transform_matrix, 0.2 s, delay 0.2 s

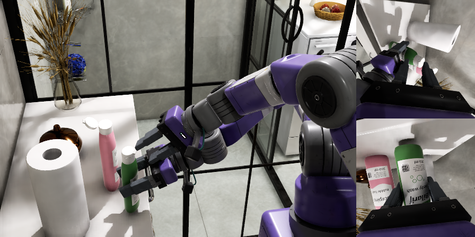R 431 -350 95, 94 4 -34, -4 100 0, 60. L 373 -328 198, 73 -23 -65, 61 -20 76, 36. Camera 431 416 791, -14 -82 -56, -99 16 0
right matrix: -0.344 -0.043 0.938 0.431 -0.013 0.999 0.041 -0.350 -0.939 0.002 -0.344 0.095; gripper: 0.060
left matrix: 0.309 0.613 0.727 0.373 0.951 -0.201 -0.234 -0.328 0.003 0.764 -0.645 0.198; gripper: 0.036

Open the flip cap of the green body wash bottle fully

right matrix: -0.344 -0.042 0.938 0.435 -0.012 0.999 0.040 -0.344 -0.939 0.003 -0.344 0.082; gripper: 0.050
left matrix: 0.310 0.613 0.726 0.385 0.951 -0.201 -0.237 -0.334 0.001 0.764 -0.645 0.191; gripper: 0.035
